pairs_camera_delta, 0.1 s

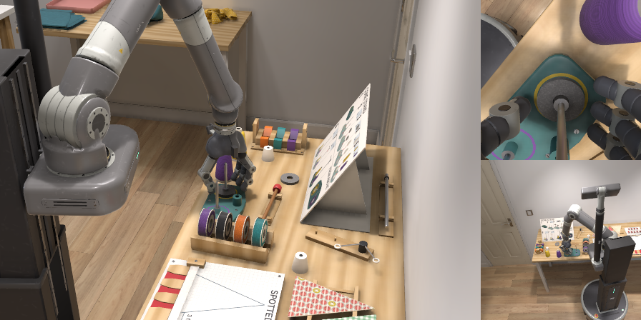R -43 68 1777, 0 86 51, 88 -24 41, 66, tips 0 -46 176, 30 43 178, 0 44 178, -30 44 178. Base. Camera 1010, 1 -86 -51

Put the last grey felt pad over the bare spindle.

position x=-1 y=-32 z=-19 grip=+1 thumb thumb_x=+0 thumb_y=-1 thumb_z=+0 index index_x=+0 index_y=+0 index_z=+0 middle middle_x=+0 middle_y=+1 middle_z=+0 ring ring_x=+0 ring_y=+1 ring_z=+0 | base forward=+0 left=+0 turn_left=+0.0
